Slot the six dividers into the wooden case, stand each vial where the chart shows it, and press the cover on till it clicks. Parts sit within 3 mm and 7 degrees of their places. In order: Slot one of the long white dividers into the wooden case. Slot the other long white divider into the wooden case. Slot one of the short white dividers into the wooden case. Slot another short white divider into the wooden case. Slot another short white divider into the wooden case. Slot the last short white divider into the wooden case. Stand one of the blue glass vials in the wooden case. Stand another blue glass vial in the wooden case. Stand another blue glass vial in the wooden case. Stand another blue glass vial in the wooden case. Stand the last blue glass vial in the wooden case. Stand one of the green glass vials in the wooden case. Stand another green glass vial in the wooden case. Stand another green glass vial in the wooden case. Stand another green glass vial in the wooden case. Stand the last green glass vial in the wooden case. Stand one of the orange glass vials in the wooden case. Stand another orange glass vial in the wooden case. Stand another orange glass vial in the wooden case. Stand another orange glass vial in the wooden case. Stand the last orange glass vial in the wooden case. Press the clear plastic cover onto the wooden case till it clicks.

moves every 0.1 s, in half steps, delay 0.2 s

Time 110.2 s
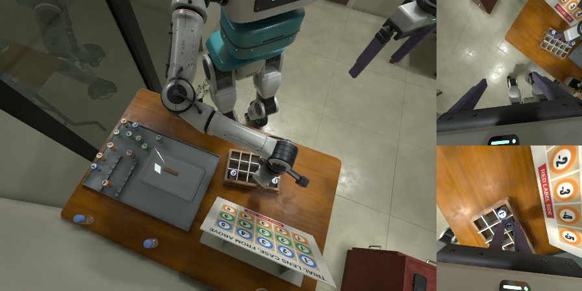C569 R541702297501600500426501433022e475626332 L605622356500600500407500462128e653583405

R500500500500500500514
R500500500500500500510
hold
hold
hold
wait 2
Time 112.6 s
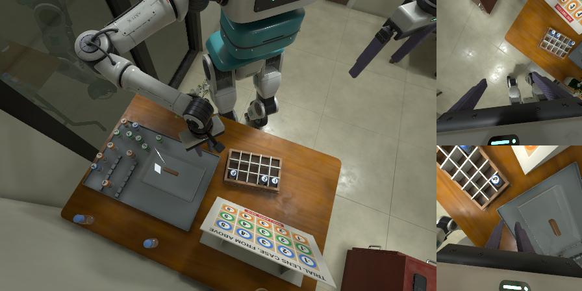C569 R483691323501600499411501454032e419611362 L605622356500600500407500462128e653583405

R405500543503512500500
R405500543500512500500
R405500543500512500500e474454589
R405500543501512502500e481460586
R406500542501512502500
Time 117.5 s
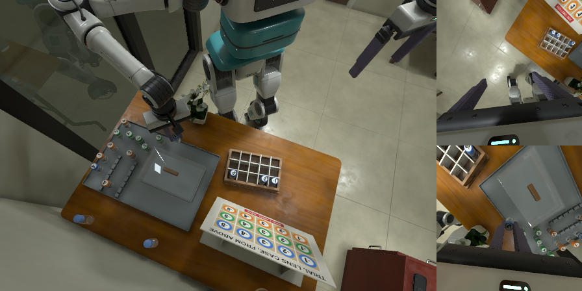C569 R468684328500600500409500458022e413604373 L605622356500600500407500462128e653583405

R595500457499488498500
R594500456499486498500e569538422
R596500454499486498500e576528424
R596500454499488498500
R594500456500488500500
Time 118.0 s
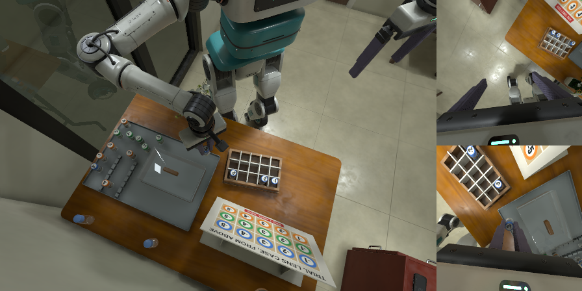C569 R495684316501600501416501446022e431616350 L605622356500600500407500462128e653583405

R595500457498486501500
R597500456497486500500
R591502458499488498500
R582506460499490498500
R557516473
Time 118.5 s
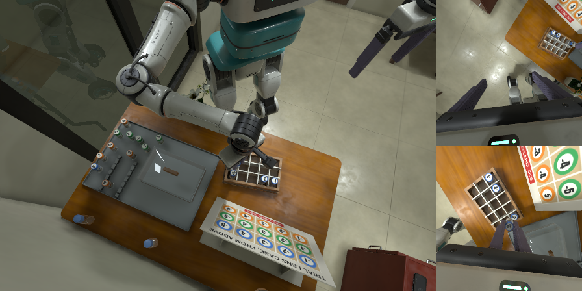C569 R521684304500600501423501436022e456621335 L605622356500600500407500462128e653583405

R529522486496498498500
R510516493
R502506499
hold
hold
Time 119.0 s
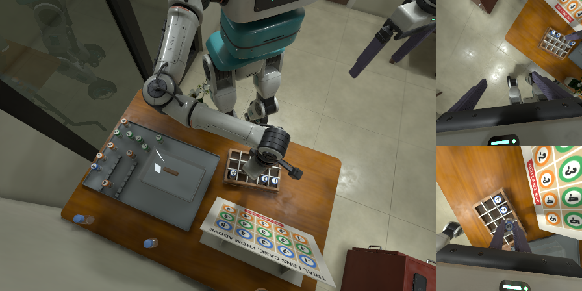C569 R532688299501600500425500434022e465623333 L605622356500600500407500462128e653583405

R497520500501500502500
R497540500
R500552500
R500552500
R501542502
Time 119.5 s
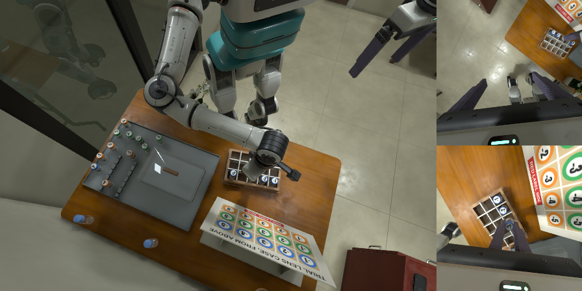C569 R532692299500600501425500434022e465624333 L605622356500600500407500462128e653583405

R500528500
R500514500
hold
hold
hold
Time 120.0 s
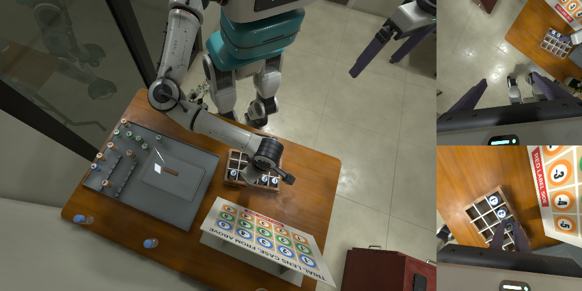C569 R532702299500600500425500434022e466628334 L605622356500600500407500462128e653583405

R498500501500500500515
R498500501500500500510
R500500500
hold
hold
hold
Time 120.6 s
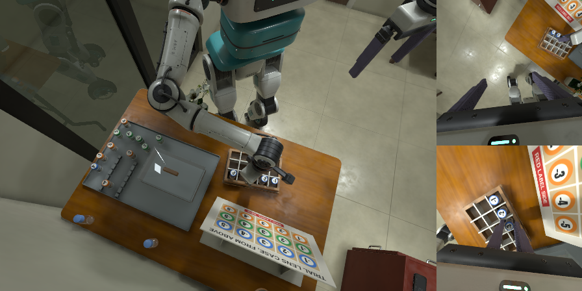C569 R532702299500600500425500434035e466628335 L605622356500600500407500462128e653583405

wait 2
R500478500
R496456501
R473446500500502500500
R447446502500504500500
R420466506501506502500
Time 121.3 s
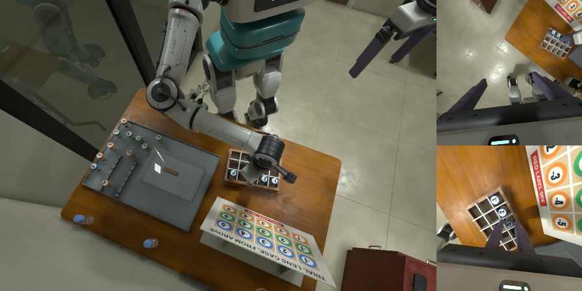C569 R531696299500600500425500434032e463625334 L605622356500600500407500462128e653583405

R403490507501508502500
R396500507502508499500
R394500508502508499500
R394500508500508500500
R397500509501508502500
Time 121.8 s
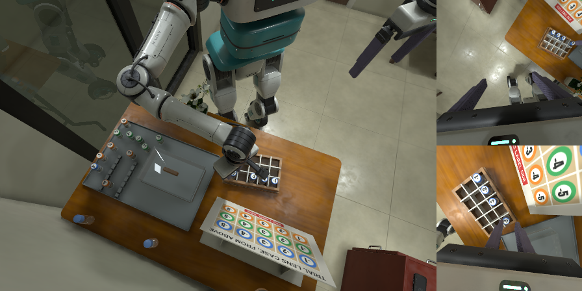C569 R509690300500600500421500438032e445621340 L605622356500600500407500462128e653583405

R396500507501508502500
R396500507500508500500
R396500507500508500500
R396500507501508502500
R396500507501508502500
